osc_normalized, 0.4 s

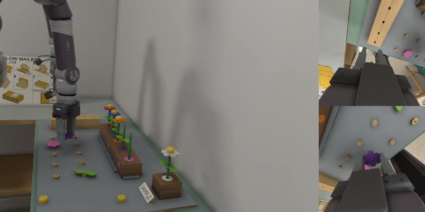R 340 21 97, 0 1 -100, -61 -79 0, 48. L 322 374 181, -1 0 -100, 18 -98 0, 33. Base. Camera 268 -1025 491, 36 90 -25, 93 -35 10

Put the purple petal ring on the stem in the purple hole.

[0.445, -0.157, 0.288, -0.006, -0.006, 0.074, 0.18, 0.002, -0.001, 0.000, 0.000, 0.000, 0.000, 0.30, 0.000, 0.000, 0.000]
